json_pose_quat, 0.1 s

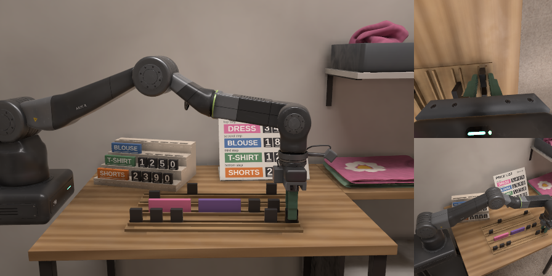R 796 -228 843, 0 0 -100, -6 -100 0, 24. Base. Camera 572 -1167 1225, 2 98 -20, 100 -3 -1
{"arm": {"position": [0.796, -0.228, 0.843], "rotation": [0.002, -1.000, 0.030, -0.001], "gripper": 0.024}, "base": [0.000, 0.000, 0.000]}

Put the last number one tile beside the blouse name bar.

{"arm": {"position": [0.796, -0.228, 0.841], "rotation": [0.002, -1.000, 0.030, 0.000], "gripper": 0.000}}
